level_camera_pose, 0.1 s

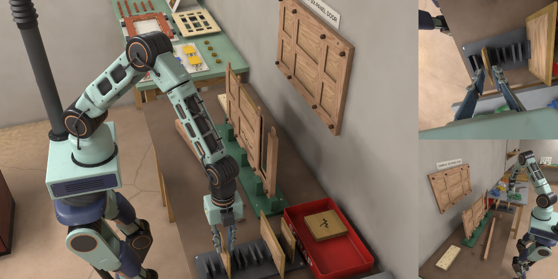R -2 1041 831, 0 100 -3, 96 1 27, 24. Base. Camera 1953, -3 62 79, 100 5 0
R499760458500600497596501527024 B500500500

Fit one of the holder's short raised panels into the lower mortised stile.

R499760458500600498596501527000
